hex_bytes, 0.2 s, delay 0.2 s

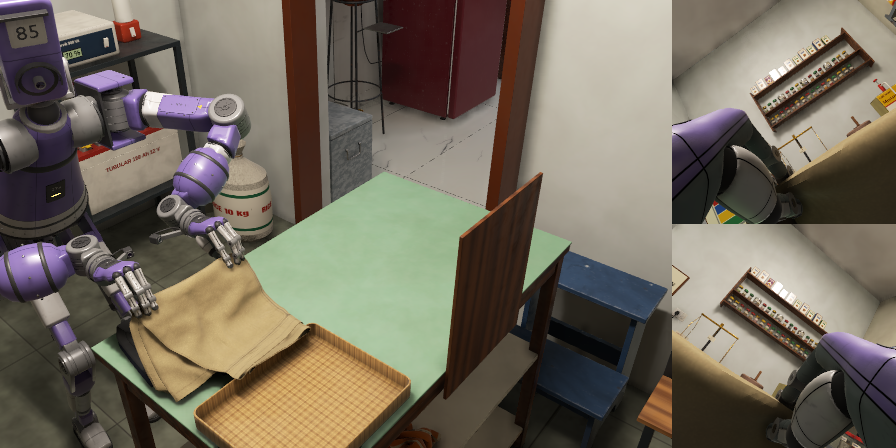R -385 826 993, 59 57 -57, 41 -82 -40, 3, tips 15 33 124, 21 51 126, 4 51 128, -13 47 122. L -245 825 1138, 59 57 -57, -41 82 40, 2, tips 15 -33 125, 22 -51 126, 2 -50 126, -13 -49 123. Base. Camera 1766, -1 54 84, 100 2 0

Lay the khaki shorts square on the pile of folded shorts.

7FC7477DD800800800FFE8008008008008008008008008008008008008058B57DF800800800FFF800800800800800800800800800800800800800800800
